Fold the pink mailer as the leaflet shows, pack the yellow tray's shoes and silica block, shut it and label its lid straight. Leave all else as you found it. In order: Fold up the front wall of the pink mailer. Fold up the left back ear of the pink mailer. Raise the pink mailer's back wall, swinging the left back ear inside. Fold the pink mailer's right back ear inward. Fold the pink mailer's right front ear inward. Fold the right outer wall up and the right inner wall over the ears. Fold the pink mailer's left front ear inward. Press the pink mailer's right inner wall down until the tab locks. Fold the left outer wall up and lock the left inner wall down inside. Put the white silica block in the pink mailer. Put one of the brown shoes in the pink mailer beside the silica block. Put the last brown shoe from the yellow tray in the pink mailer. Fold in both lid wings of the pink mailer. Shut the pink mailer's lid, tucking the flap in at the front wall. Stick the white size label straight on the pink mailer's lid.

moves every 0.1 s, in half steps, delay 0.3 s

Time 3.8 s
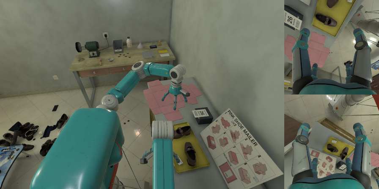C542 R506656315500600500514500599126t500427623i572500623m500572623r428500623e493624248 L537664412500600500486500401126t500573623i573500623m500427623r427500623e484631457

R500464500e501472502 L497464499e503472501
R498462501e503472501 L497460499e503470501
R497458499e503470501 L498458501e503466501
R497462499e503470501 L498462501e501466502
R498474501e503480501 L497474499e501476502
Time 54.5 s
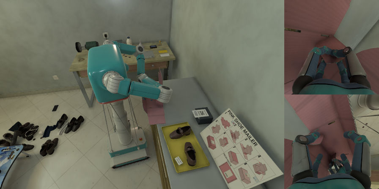C542 R493726484521598504465503594080t500453624i547500623m500547623r453500623e519662423 L515741529566575505519477595001t500505617i508500619m500490621r490500620e476663589

R458532480498504501500
R486542490
R506548498
R517548501
R521542498500498500500
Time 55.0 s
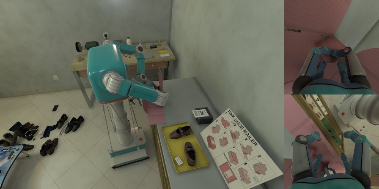C542 R474732475521598501471505596080t500453624i547500623m500547623r453500623e514673424 L515741529566575505519477595001t500505617i508500619m500490621r490500620e476663589

R514524496497486499500
R507506496494474499500
R502498496493466500500
R501496494493462500500
R503494493493460500500
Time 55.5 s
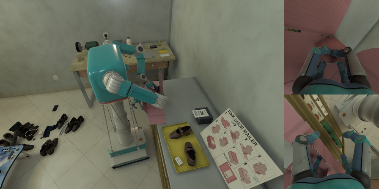C542 R478742475521598501465507593080t500453624i547500623m500547623r453500623e514673423 L515741529566575505519477595001t500505617i508500619m500490621r490500620e476663589

R503492493493462500500t500500499
R503494493490462499500
R506494494490462499500
R507492496493460500500
R508490497493460500500r502500500
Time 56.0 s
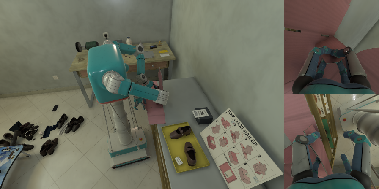C542 R479741473521598501436513575080t500454623i547500623m500547623r452500623e517666426 L515741529566575505519477595001t500505617i508500619m500490621r490500620e476663589

R509490499493460500500e513462520
R511490502493462500500
R514488507490462499500
R517488515493464500500
R518488534497484499500t500498501
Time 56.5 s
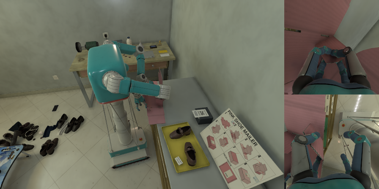C542 R481739472521598502413518547079t500454623i547500623m500547623r453500623e521657430 L515741529566575505519477595001t500505617i508500619m500490621r490500620e476663589

R520488552502508499500
R515492552506524501500
R512494543506532501500t500501500i499500500m500499500r501500500
R507496532506532501500t500505500i492500500m500493500r507500500
R505496526506528501500t500512498i483500498m500483498r517500497
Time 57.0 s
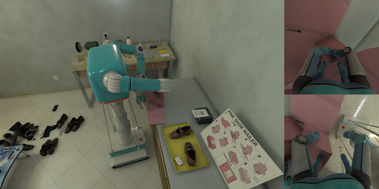C542 R485737480521598501408519535081t500453623i547500623m500547623r454500623e521653436 L515741529566575505519477595001t500505617i508500619m500490621r490500620e476663589

R506496520504522499500t500524495i467500492m500467492r532500491
R506496520504518499500t500525493i466500488m500466488r534500488
R505498518504516499500t500497501i508500502m500508502r491500502
R504498517504514499500t500490503m500519505r482500506
R502498513503510501500t500485504i526500506m500527507r477500507
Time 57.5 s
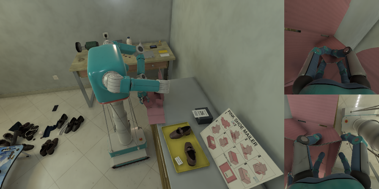C542 R487736488521598501421516559037t500470621i524500619m500521618r480500617e520656437 L515741529566575505519477595001t500505617i508500619m500490621r490500620e476663589

R501498509t500495502i509500502m500509502r492500502
R499500510500504500500i499500500m500501500
R498500511t500499500m500495500r503500500
R498500511500502500500t500501499i494500499m500494499
R498500508500502500500t500506498i494500499m500494499r506500499
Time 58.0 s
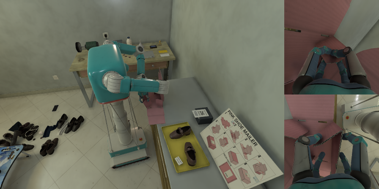C542 R488736491521598501426515565068t500459624i541500624m500540624r463500623e519658439 L515741529566575505519477595001t500505616i508500619m500490621r490500620e476663589

R497502507t500519495i478500493m500479493r521500493
R496502505t500525493i471500489m500472489r529500488
R496500505t500530487i463500479m500463479r536500479
R496500505t500526486i468500478m500468478r530500478
R496500505t500521488i479500487m500479487r519500488
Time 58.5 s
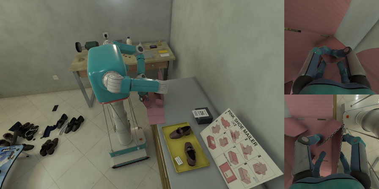C542 R487737493521598501427515567037t500472621i523500620m500522619r481500618e518659441 L515741529566575505519477595001t500505617i508500619m500490621r490500620e476663589

R495500503t500526485i474500482m500474482r523500485
R498500504i474500481
Rt500524486i475500481m500475482r522500485
Rt500520489i479500486m500480486r517500489
Rt500514493i486500492m500486492r511500495
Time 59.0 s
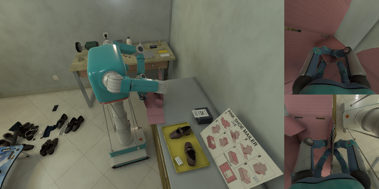C542 R486738494521598501427515567018t500480619i511500616m500511616r492500614e517659442 L515741529566575505519477595001t500505616i508500619m500490621r490500620e476663589

Rt500508496i494500497m500494497r503500499
Rt500504498i499500500m500500501r498500502
Rt500500501i505500502m500506503r492500505 L498514501
Rt500499501i508500503m500508503r489500506 L504512502496498505500
Rt500498501i509500503m500509503r488500506 L511508505496496508500
R508500502t500498500i508500503m500508503r490500504 L519504507495496511500
R516500502500498500500t500501500i502500502m500502502r497500502 L523500509496496508500
R519500504500496500500t500503500i498500501m500498501r502500501 L514500507496496505500
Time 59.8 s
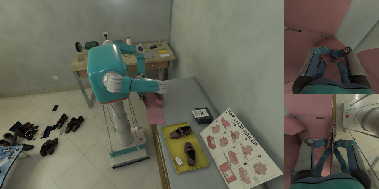C542 R486738494521598501427515567026t500476622i516500619m500516619r487500618e517660442 L515741529564577505519477595001t500505616i508500619m500491621r490500620e476662588

R515498504500496500500t500506499i493500498m500494498r506500498
R508498502500496500500m500493498r506500498
Rm500495498
Ri497500500m500498500r501500500
Rt500501500i501500501m500501501r499500501
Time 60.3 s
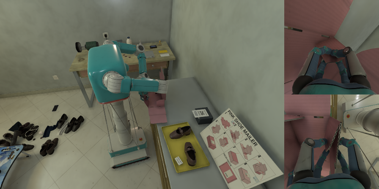C542 R490738495521598501426515565027t500478622i519500621m500518621r484500621e518658441 L518740530560579507518479596000t500505617i508500620m500491621r491500620e477660589

Rm500502501
hold
R498498501t500501500i501500501r499500501
Ri501500501m500501501r498500501 Lr535500464
Ri502500501m500502501
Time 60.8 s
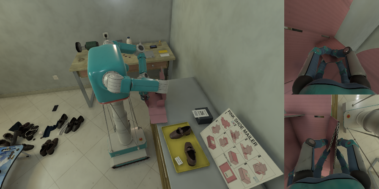C542 R490738495521598501425515565025t500478622i518500621m500517621r485500621e518658441 L518740530560579507518479596000t500505617i508500620m500491621r491500620e477660589

Rr498500501
Rt500500501
hold
Rt500503499i495500498m500496498r504500498
R500496500t500505498i494500498m500494498r506500498
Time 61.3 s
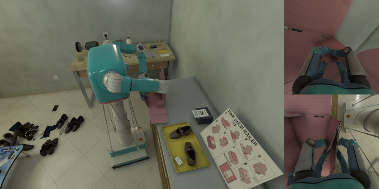C542 R490738495521598501425515565027t500479622i519500622m500519622r483500622e518658441 L518740530560579507518478596000t500505617i508500620m500491621r491500620e477660589

R499496498500502500500t500502499i497500499m500497499r503500499
Rt500499501i502500501m500502501r498500501
R501494497t500496501i504500501m500504501r495500501
Rt500495501i506500501m500505501r494500501
R501494497500502500500t500499500i502500500m500502500r497500501
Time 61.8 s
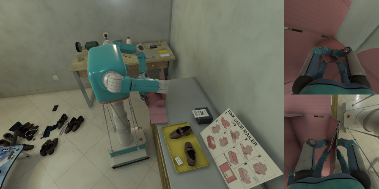C542 R490738495521598501426515565024t500480622i517500622m500517621r486500621e518658441 L518740530560579507518478596000t500505617i508500620m500491621r491500620e477660589

R501494497t500499500i502500500m500502500r497500501
R501494497t500493499i508500500m500509500r490500500
R501494497500502500500t500489499i512500500m500513500r488500500
R499494496t500491499i510500500m500511500r490500500
R498494497t500490499i508500500m500508500r491500500
